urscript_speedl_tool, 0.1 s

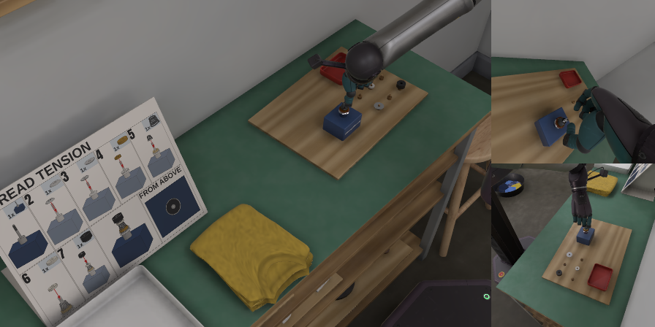R 243 1069 1123, 0 100 0, 16 0 99, 15, tips 17 26 106, 17 68 108, 6 43 74, -10 40 66, -22 39 60. Base. Camera 1186, 0 76 65, 100 0 0

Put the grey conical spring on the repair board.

speedl(in_tool([0.000, 0.000, 0.000, 0.00, 0.00, 0.00]), a=5)
rq_move(215)
set_thumb([0.000, 0.000, 0.000])
set_index([0.000, 0.000, 0.000])
set_middle([0.000, 0.000, 0.000])
set_ring([0.000, 0.000, 0.000])
set_little([0.000, 0.000, 0.000])
set_base([0.000, 0.000, 0.00])
